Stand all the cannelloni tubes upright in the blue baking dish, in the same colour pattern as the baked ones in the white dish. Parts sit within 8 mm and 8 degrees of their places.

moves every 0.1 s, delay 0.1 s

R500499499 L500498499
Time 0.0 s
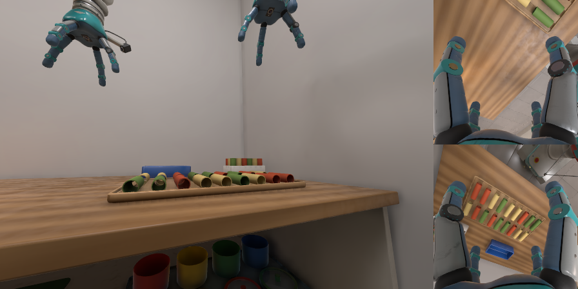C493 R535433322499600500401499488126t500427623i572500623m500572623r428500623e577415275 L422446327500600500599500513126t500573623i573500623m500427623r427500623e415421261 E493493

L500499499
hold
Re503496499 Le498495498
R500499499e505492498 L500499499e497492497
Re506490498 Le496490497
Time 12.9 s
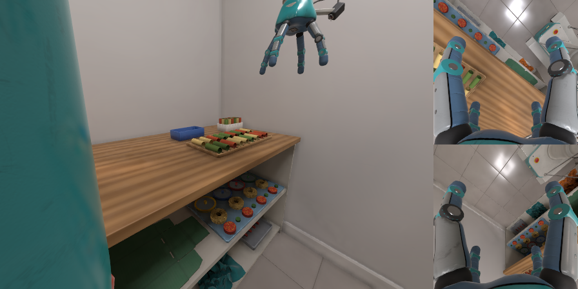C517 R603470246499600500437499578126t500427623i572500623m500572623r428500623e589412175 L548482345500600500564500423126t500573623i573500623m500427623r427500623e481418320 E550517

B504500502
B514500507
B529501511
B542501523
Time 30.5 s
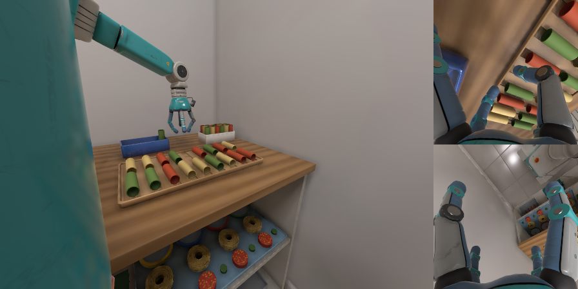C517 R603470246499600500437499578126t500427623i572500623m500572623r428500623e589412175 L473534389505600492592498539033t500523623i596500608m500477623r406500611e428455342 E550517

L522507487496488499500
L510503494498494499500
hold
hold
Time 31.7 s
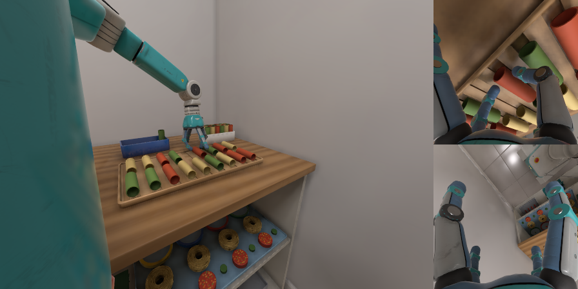C517 R603470246499600500437499578126t500427623i572500623m500572623r428500623e589412175 L482550385507599488584500554026t500519623i596500608m500480623r406500611e435460346 E550517

Lt500499500m500501500
Li500500501m500502499r498500498
Lr499500499
Li498500502
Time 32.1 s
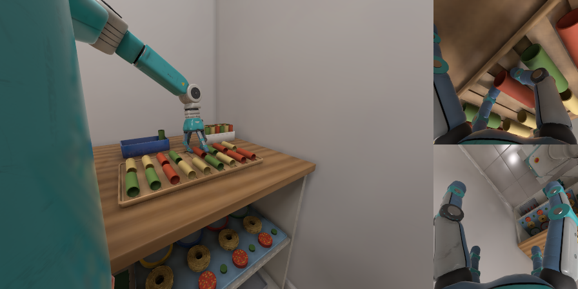C517 R603470246499600501437499578126t500427623i572500623m500572623r428500623e589412175 L482551385507599488584500554024t500518623i596500608m500481623r406500611e436460346 E550517

L499498499501500500500
L500492497505500503500
L502483495510500506500i498500501
L505473492512500508500i499500501m500501500
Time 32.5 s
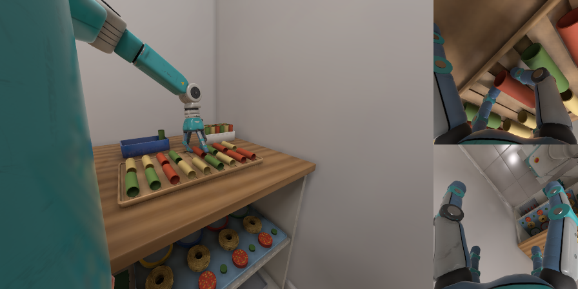C517 R603470246499600500437499578126t500427623i572500623m500572623r428500623e589412175 L482549384504600493584500554024t500519623i594500610m500481623r407500612e434457345 E550517

L506466490512500508500t500499499
L507463489513500508500
L506463489512500507500m500502499
L502461494507501504500
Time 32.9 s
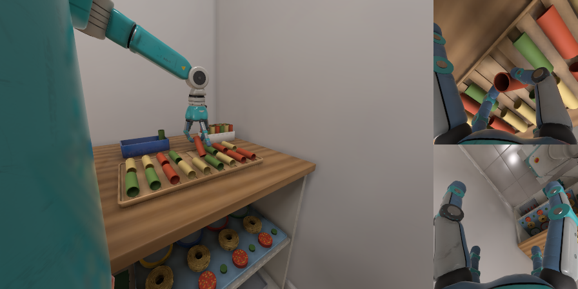C517 R603470246499600500437499578126t500427623i572500623m500572623r428500623e589412175 L485535380492599512584500554024t500518623i594500611m500481623r407500612e430451342 E550517

L495459500502502502500
L482459507501508501500
L468464513501515501500m500501500
L457477517501521501500
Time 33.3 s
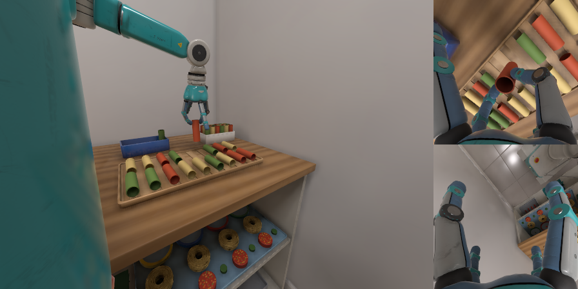C517 R603470246499600500437499578126t500427623i572500623m500572623r428500623e589412175 L480518382491598518589499546023t500518623i593500611m500481623r407500612e420451338 E550517

L451490520502524500500
L448496521502525501500m500502499
L449497521502525501500
L453497520502523501500
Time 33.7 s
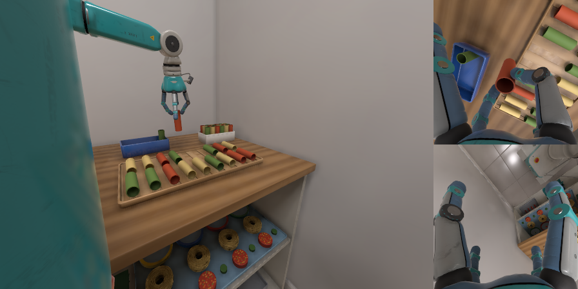C517 R603470246499600500437499578126t500427623i572500623m500572623r428500623e589412175 L459513391498598522599499512024t500518623i593500611m500481623r407500612e406456329 E550517

L458497517502521501500
L469498512501515501500e489509492
L480499508501510500500
L491499504
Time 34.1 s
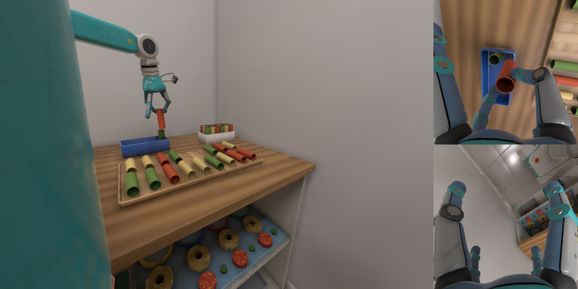C517 R603470246499600501437499578126t500427623i572500623m500572623r428500623e589412175 L444513398504597524599500485024t500518623i593500611m500481623r407500612e400460325 E550517

hold
hold
L501501500497496500500
L501505501495491500500
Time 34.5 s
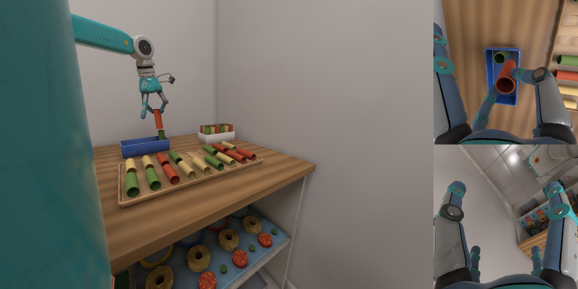C517 R603470246499600500437499578126t500427623i572500623m500572623r428500623e589412175 L442513398504597524599500483024t500518623i593500611m500481623r407500612e401460326 E550517

L500513502495491500500
L499521503496493500500
L500525503498496500500
L501526503
